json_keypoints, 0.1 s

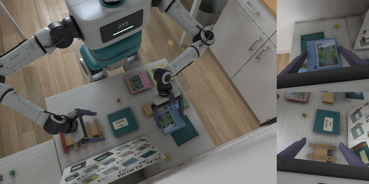R 366 -289 54, 9 54 -84, 98 -17 0, 128. L 533 35 66, 56 -7 -83, -11 -99 0, 124. Base. Camera 681 -284 1024, -34 25 -90, 54 84 3
{"right": {"points": [355.0, -353.6, 154.2, 293.3, -276.3, 53.7, 439.1, -302.1, 53.4]}, "left": {"points": [465.8, 43.2, 165.2, 524.9, -36.2, 66.3, 541.4, 106.8, 66.1]}, "base": [0.0, 0.0, 0.000]}

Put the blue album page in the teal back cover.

{"right": {"points": [355.0, -353.6, 154.3, 293.3, -276.4, 53.8, 439.1, -302.1, 53.5]}, "left": {"points": [508.3, 56.9, 162.3, 571.0, -16.1, 64.3, 582.9, 117.3, 63.9]}, "base": [0.0, 0.0, 0.001]}
